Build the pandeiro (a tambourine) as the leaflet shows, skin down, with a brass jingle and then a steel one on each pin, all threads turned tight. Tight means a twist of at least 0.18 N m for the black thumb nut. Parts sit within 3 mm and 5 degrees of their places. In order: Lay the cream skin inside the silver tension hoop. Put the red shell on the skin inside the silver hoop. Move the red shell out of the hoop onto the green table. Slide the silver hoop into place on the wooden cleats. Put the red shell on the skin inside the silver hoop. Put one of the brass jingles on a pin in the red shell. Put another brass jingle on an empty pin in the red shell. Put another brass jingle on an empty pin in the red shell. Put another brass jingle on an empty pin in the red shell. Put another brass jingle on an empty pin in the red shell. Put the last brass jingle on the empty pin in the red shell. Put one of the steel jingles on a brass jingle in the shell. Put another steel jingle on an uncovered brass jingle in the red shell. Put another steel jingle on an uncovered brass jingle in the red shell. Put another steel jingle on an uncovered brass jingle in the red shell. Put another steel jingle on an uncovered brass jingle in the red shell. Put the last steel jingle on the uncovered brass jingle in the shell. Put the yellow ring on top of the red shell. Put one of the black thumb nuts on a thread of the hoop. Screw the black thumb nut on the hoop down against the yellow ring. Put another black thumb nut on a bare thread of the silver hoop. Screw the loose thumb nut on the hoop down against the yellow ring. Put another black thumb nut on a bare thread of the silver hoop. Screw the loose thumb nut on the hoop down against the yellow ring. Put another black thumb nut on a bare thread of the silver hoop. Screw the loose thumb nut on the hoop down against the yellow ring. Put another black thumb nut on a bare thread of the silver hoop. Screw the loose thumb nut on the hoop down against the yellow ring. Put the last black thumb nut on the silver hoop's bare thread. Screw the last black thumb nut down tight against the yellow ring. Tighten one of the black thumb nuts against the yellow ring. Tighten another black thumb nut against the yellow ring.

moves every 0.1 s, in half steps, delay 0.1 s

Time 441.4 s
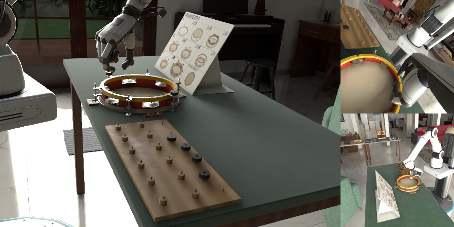C522 R464581533500600501436500423019t524538655i524595656m509562605r486557594l469555585e424457498

R560498395498514499500
R557498396498514499500
R558500394498516499500
R559500399496516499500
R559500397496516499500
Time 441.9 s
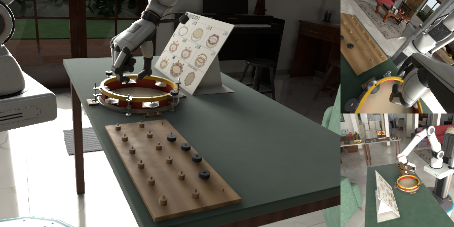C522 R480580504499600501426500433019t524538655i524595656m509562605r486557594l469555585e430455486

R559500397498516499500
R560500395498514499500
R559500397496514499500
R559500397497514497500
R559500397499512497500
